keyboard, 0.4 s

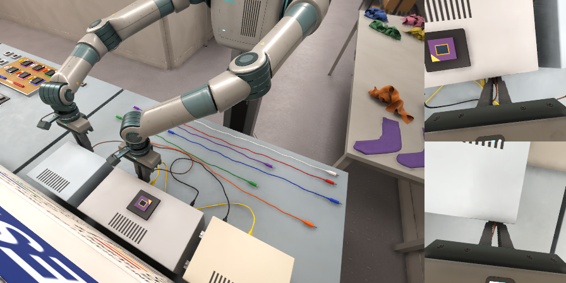R -506 645 462, -7 99 -13, -89 0 46, 12. L -246 645 331, -15 98 -10, -89 -9 45, 12. Base. Camera 729, 1 78 62, 100 -1 0

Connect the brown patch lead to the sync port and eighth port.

R> d4 f1 w8 z10 L> d5 f1 w10 z15 B 1 0 0.0
